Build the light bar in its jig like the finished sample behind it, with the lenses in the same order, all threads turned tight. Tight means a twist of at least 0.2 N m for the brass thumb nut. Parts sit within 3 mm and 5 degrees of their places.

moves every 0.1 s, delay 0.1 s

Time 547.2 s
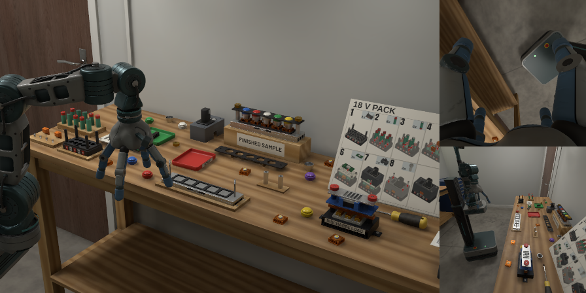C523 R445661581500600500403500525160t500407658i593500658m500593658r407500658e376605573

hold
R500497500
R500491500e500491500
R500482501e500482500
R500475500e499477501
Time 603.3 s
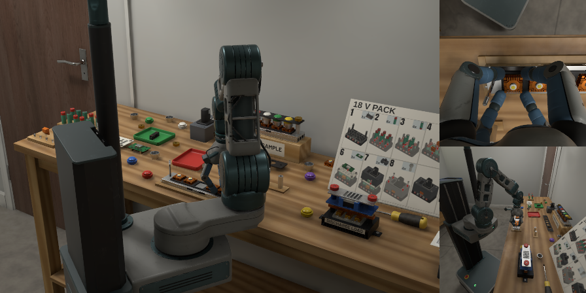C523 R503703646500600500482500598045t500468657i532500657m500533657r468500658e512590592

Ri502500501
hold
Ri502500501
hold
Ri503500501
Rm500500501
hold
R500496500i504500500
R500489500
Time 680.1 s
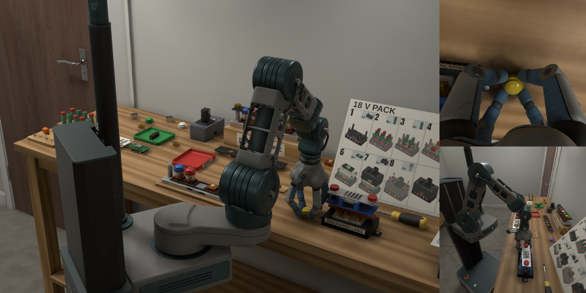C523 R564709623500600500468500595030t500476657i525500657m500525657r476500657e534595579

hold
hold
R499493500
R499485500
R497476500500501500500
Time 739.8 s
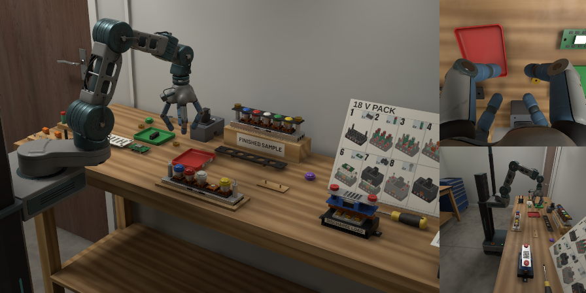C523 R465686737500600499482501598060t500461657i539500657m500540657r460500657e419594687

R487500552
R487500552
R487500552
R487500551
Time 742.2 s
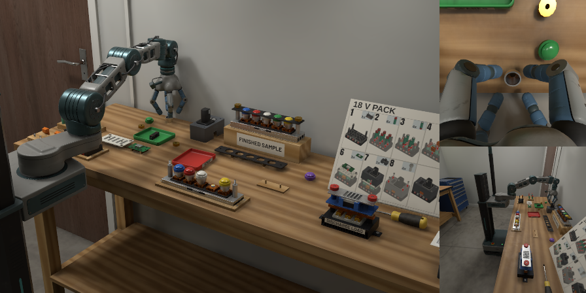C523 R447702815500600500481500598054t500464657i536500657m500537657r463500657e415631751

R500516500t500500501i499500500m500499500r501500500
R500511500t500503500i495500499m500495499r505500499
R500507500t500501500i499500500m500498500r502500500
Rt500503499i495500499m500496499r504500499
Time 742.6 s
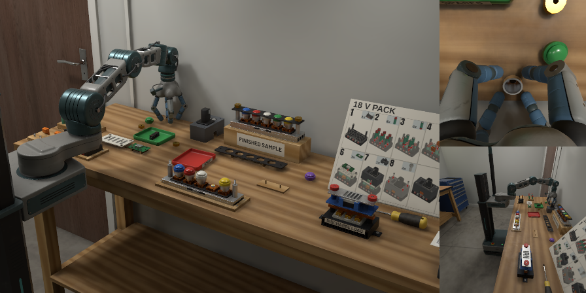C523 R447708815500600500481500598049t500466657i533500657m500534657r466500657e415633751

R500501500t500501500i501500501m500500501r500500501
R500500500t500503499i497500499m500497499r503500499
Rt500503501i498500501m500498501r502500501
Rt500504501i496500501m500497501r503500501
Rt500503501i497500501m500497501r503500501
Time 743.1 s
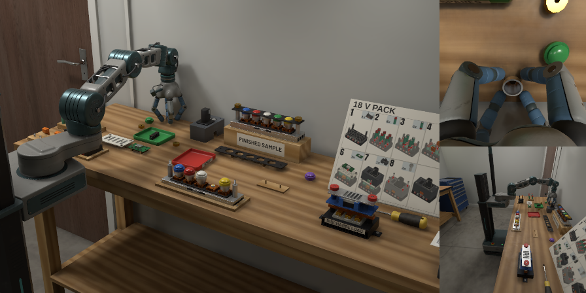C523 R447709815500600500481500598042t500470657i530500657m500531657r469500657e415633751

Rt500505500i496500500m500496500r504500500
Rt500506500i495500500m500495500r505500500
Rt500506500i495500500m500495500r505500500
Rt500506500i495500500m500495500r505500500
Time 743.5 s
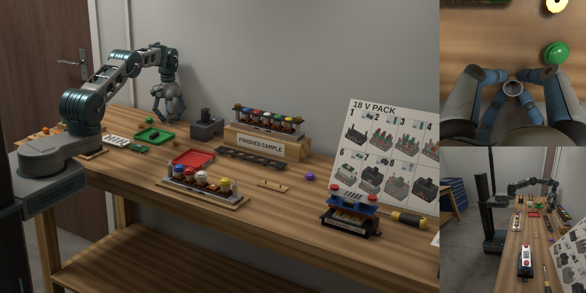C523 R447709815500600500481500598032t500475658i526500657m500527657r473500657e415633751

Rt500501500i499500500m500500499r502500500
Rt500504498i494500498m500494498r505500498
Rt500507496i489500495m500489495r510500495
Rt500510495i485500493m500484493r514500493
Rm500485494r513500494
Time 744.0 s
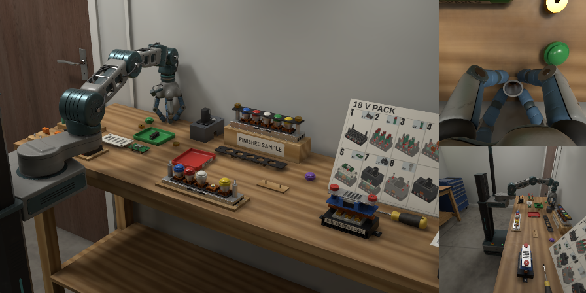C523 R447709815500600500481500598029t500478657i524500658m500525657r476500657e415633751

hold
Rm500486494
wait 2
R500493499
R501484498
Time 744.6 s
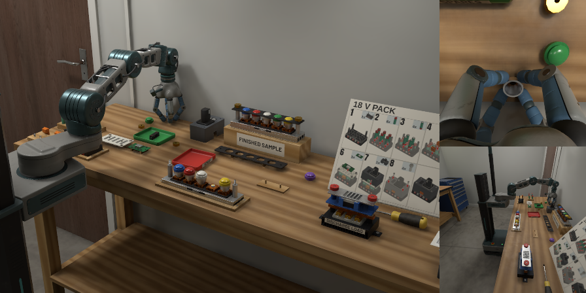C523 R447708815500600500481500598028t500478657i523500657m500525657r476500657e415633751

R502474495
R503468490
R506465477
R510466466e508467468
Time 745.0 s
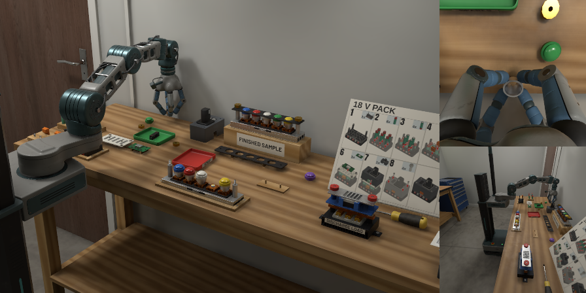C523 R447699813500600500481500598028t500478657i523500657m500525657r476500657e415628749

R514472457
R516481452
R517489450
R517493449
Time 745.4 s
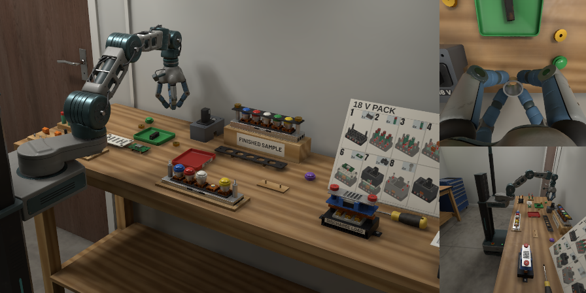C523 R453687796501600500481500598028t500478657i523500657m500525657r476500657e418613733

R518496448
R518498449
R519500449
R519500449
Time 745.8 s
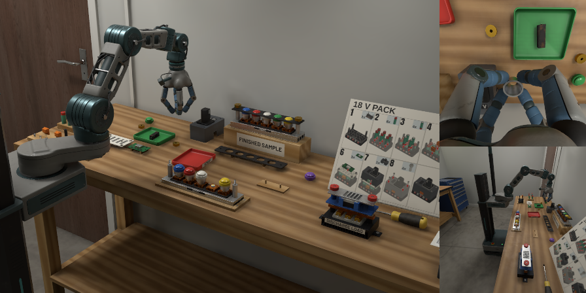C523 R461685771500600500481500598028t500478657i523500657m500525657r476500657e422602711

R519499449
R519499449
R518500449
R518500449
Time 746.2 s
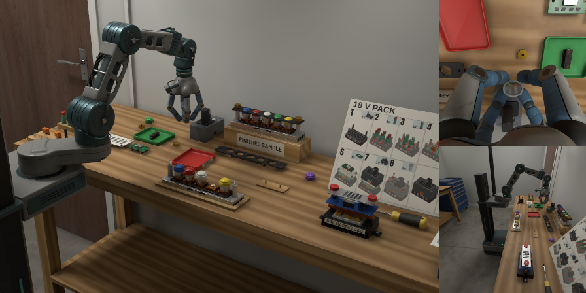C523 R468685752500600500481500598028t500478657i523500657m500525657r476500657e423599700

R518500449
R518500449e504497468
R518500449
R517499448
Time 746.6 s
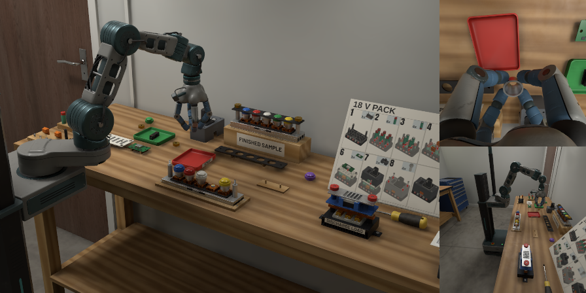C523 R476685731500600500481500598028t500478657i523500657m500525657r476500657e424596686

R516499448
R515500448
R515500448
R514500448
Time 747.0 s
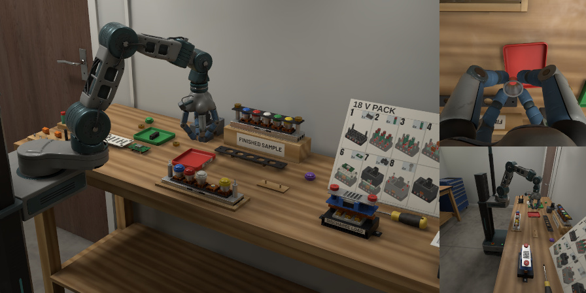C523 R483685708500600500481500598028t500478657i523500657m500525657r476500657e425595674

R513500448
R513500447
R512501447
R510502447t500508497i486501494r512501495
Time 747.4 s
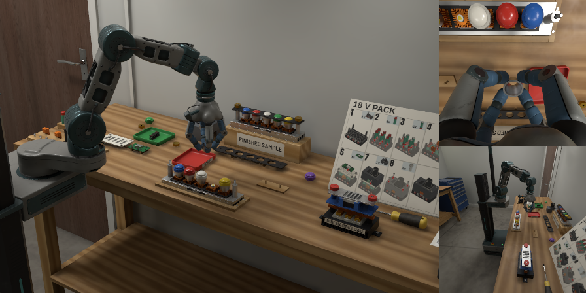C523 R489685686500600500481500598028t500478657i523500657m500525657r476500657e425594663

R508504447i486501494r512501495
R507506448499501500500i486501494r512501495
R505509456i486501493r512501494
R504511466i486501493r512501494
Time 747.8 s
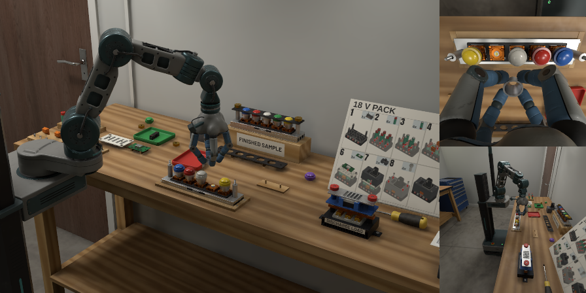C523 R493687663500600500481500598028t500478657i523500657m500525657r476500657e426595653

R502511479i486501493r512501494
R501510488i486501494m501486494r512501495
R500507495i486501494m501486494r512501495
R500504498i486501494m501486494r512501495
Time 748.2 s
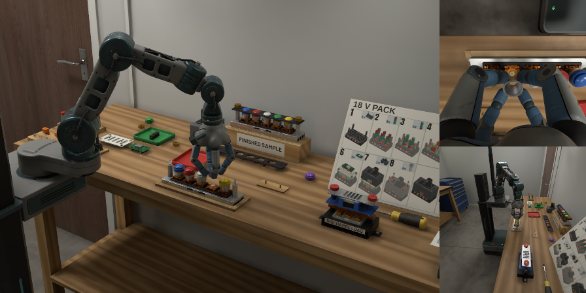C523 R494692652500600500481500598028t500478657i523500657m500525657r476500657e428596649

Ri486501494m501486494r512501495
Ri486501494m501486494r512501495
Ri486501494m501486494r512501495
Ri486501494m501486494r512501495
Ri486501493r512501495
R500501501i486501493r512501495
R499502502i486501493r512501495
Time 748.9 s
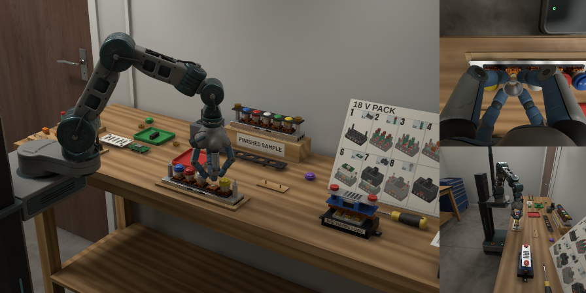C523 R494693652500600499481501598028t500478657i523500657m500525657r476500657e429597649

R499504502i486501494m501486494r512501495
R500505501i486501494m501486494r512501495
R500506500i486501494m501486494r512501495
R500506499i486501494m501486494r512501495
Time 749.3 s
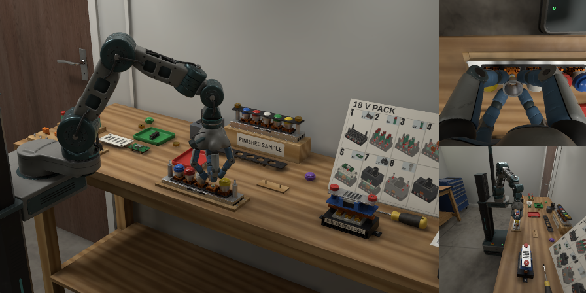C523 R494694652500600499481501598028t500478657i523500657m500525657r476500657e429597649

R500505500i486501494m501486494r512501495
R500505500i486501494m501486494r512501495
R500506500i486501493r512502495
R500506500i486502493r512502495
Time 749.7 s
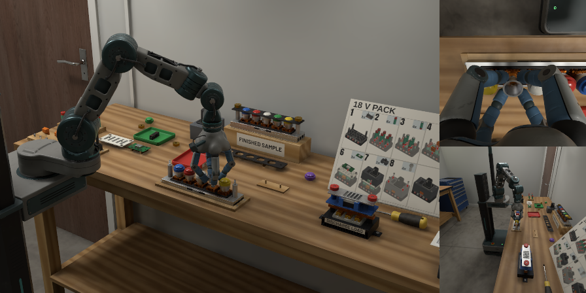C523 R494697652500600499481501598028t500478657i523500657m500525657r476500657e430598649

R500506500i486502493r512502495
R500505500i486502494r512502495
R500503500i486502494r512502495
R500502500i486502494r512502495
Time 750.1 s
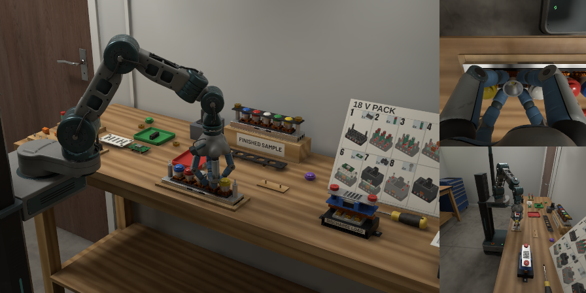C523 R494699652500600499481501598028t500478657i523500657m500525657r476500657e431598649

Ri486502493r512502495
Rt500507497i489501495m500488495r510501496
Rt500502499i496500498m500496498r504500499
Rt500499500i501500500m500501500r499500500
Rt500497500i503500500m500503500r497500500
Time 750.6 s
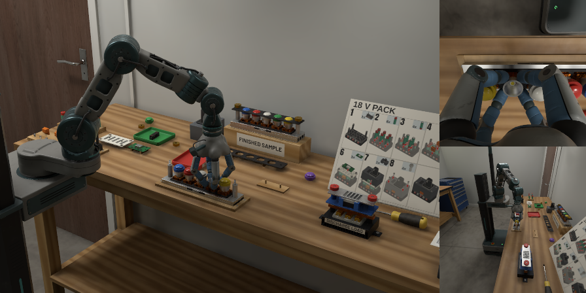C523 R494700652500600499481501598029t500477657i524500657m500525657r475500657e431598649

Rt500495500i505500500m500505500r495500500
Rt500493500i506500500m500506500r494500500
Rt500495500i504500500m500503500r497500500
hold
Rm500499500
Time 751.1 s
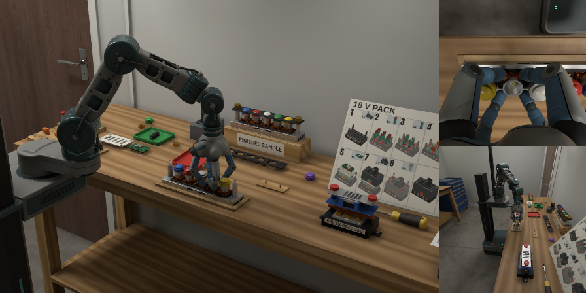C523 R494700652500600499481501598042t500470658i530500657m500531657r470500657e431598649

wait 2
R500493500
R499484501t500494500i506500500m500506500r494500500
R498475504t500491500i510500500m500509500r491500500
R495471510m500509500r491500500e486493500
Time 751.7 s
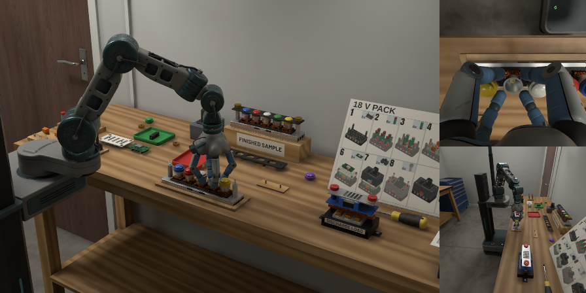C523 R494697652500600499481501598043t500469658i531500657m500531657r469500657e430597649

R489477526t500495500
R482486541501500500500
R479494552
R479497552
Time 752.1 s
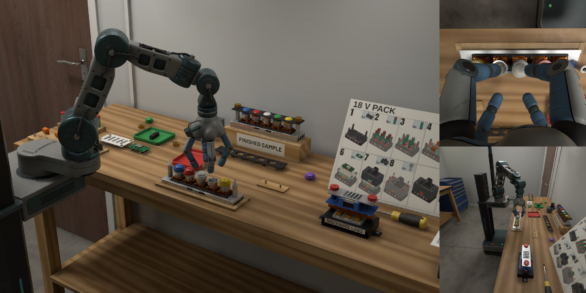C523 R488687665501600500481500598060t500460658i540500657m500540657r460500657e422593654

R478498550
R478499551
R478500551
R479500551
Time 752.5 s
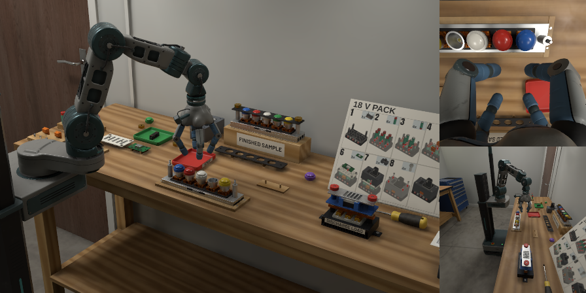C523 R479686687501600500482500598061t500460658i540500657m500540657r460500657e417591663

R479500551
R479500551
R478500551
R478500551
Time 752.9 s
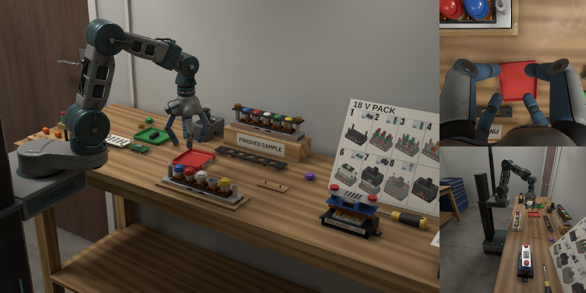C523 R471686707500600500482500598061t500460658i540500657m500540657r460500657e416591670

R478500551
R478500551
R479500551
R479500551
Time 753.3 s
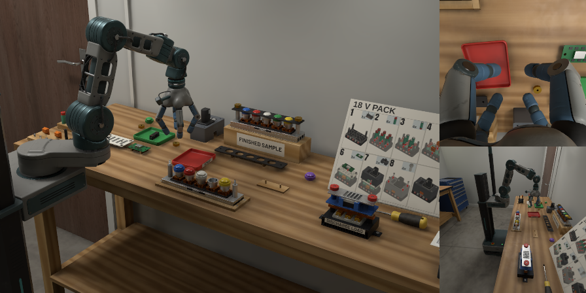C523 R461686728500600500482500598061t500460658i540500657m500540657r460500657e415591682

R479500551
R478500550e500508531
R478500550
R479500550
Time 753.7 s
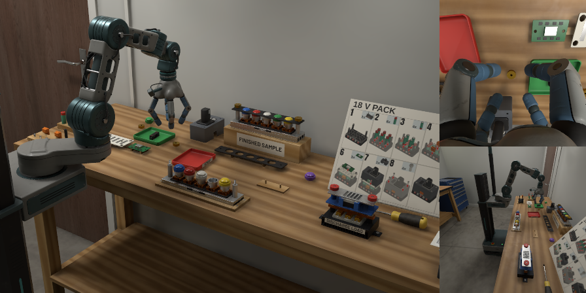C523 R452686750500600500481500598061t500460658i540500657m500540657r460500657e414594695

R479500552
R478500551
R478500550
R479501551
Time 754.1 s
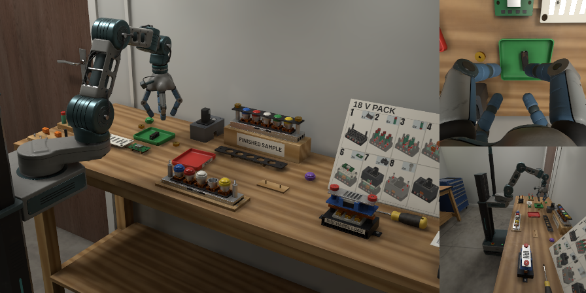C523 R443686772500600500482500598061t500460658i540500657m500540657r460500657e413598711

R479503551
R478505551
R479508550
R480512548
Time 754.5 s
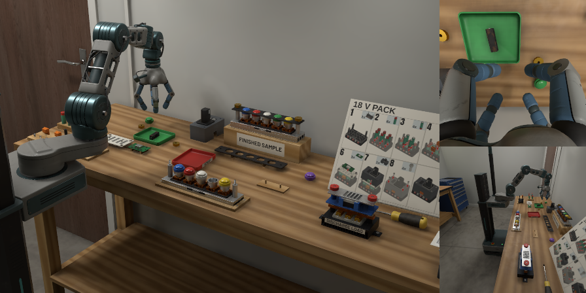C523 R434687794500600500481500598061t500460658i540500657m500540657r460500657e409605729

R483517539
R487520529
R493519517
R498516508
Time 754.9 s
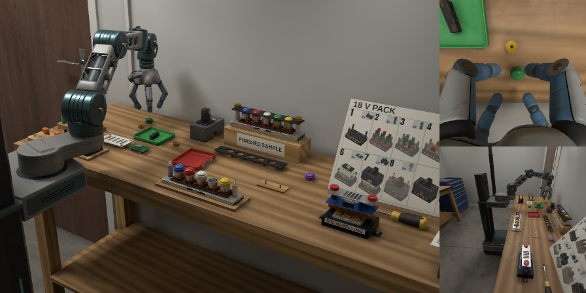C523 R426694811500600499481501598061t500460658i540500657m500540657r460500657e405615744

R500509502
hold
hold
hold
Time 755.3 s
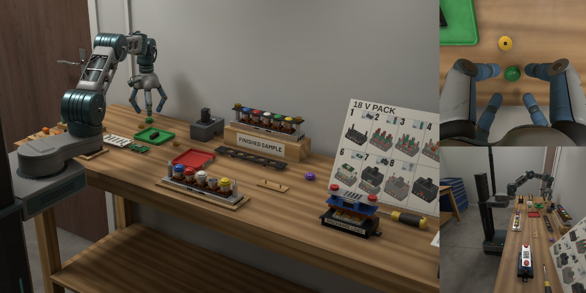C523 R426699813500600500481500598061t500460658i540500657m500540657r460500657e405617746

R500504500
R500509500t500505500i495500500m500495500r505500500
R500514500
R500516500t500505500m500495500
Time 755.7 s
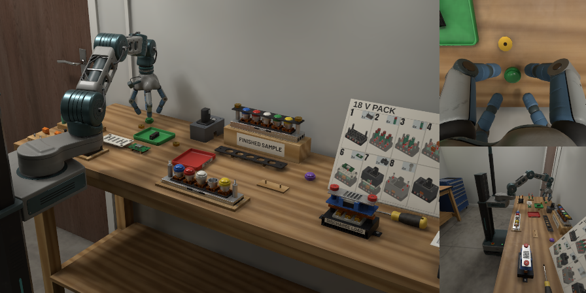C523 R426700813500600500481500598059t500461658i539500657m500539657r461500657e405618746

R500517499t500502499i497500499m500497499
R500515500t500505498i492500498m500492498r507500498
R500511500t500502499i497500499m500497499r503500499
R500507500t500505499i493500498m500493498r507500498
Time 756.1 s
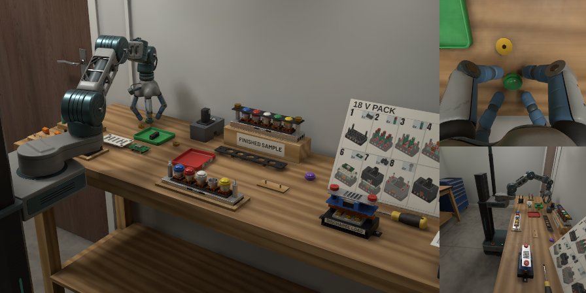C523 R426707813500600500481500598048t500466657i534500657m500534657r466500657e406620747

Rt500498501i503500501m500503501r498500501
hold
R500500500t500502502i499500502m500499502r501500502
Rt500503501r503500501
